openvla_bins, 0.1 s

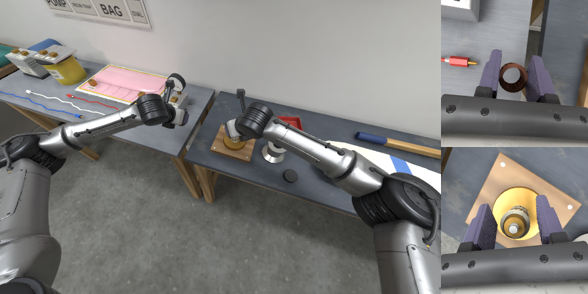R 55 -67 566, -20 0 98, 93 -30 19, 52. L -158 -121 615, 23 -8 97, 93 30 -19, 33. Base. Head 21 57. Camera 534, 0 -54 -84

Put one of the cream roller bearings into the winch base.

128 127 126 128 128 128 144 128 128 128 128 128 128 0 128 128 128 128 128
